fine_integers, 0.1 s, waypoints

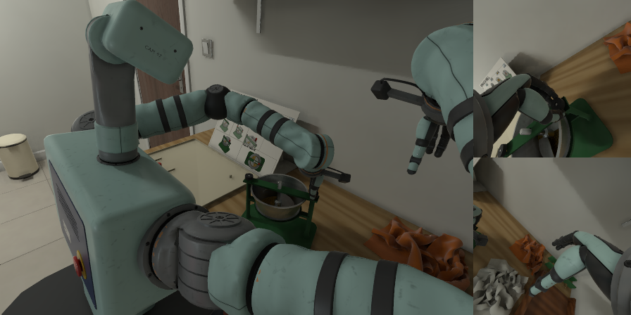R 441 -348 396, 0 0 -100, 100 0 0, 81, tips 13 -10 103, 18 89 104, 3 89 105. L 488 -127 175, 0 0 -100, -89 -45 0, 21, tips 13 -20 104, 17 -55 105, 4 -51 105. Base. Camera -69 -441 629, 57 65 -50, 75 -66 0
44113,-34791,39637,-22197,-22195,-5,8060,1261,-1028,10332,1784,8898,10428,339,8947,10526,48838,-12730,17513,-26751,16415,-46,2056,1306,-1988,10401,1739,-5492,10484,353,-5116,10482,0,0,0

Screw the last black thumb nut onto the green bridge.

44136,-34718,39656,-22206,-22186,-11,8060,1259,-1023,10334,1784,8896,10429,338,8945,10527,48838,-12730,17513,-18834,25179,23,399,1288,-2851,10259,1744,-5047,10387,362,-4878,10411,29,-35,-7
